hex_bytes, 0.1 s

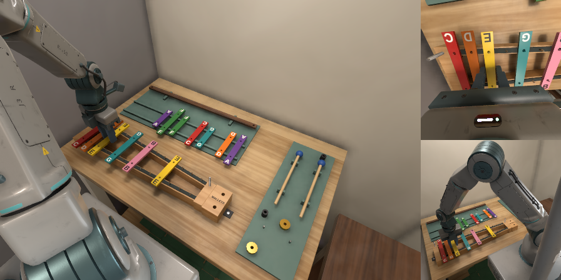R -323 560 533, 0 100 -1, 85 0 -53, 24. Camera 1436, 0 73 68, 100 -1 0

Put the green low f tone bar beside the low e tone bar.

88D84878B800800800C7C
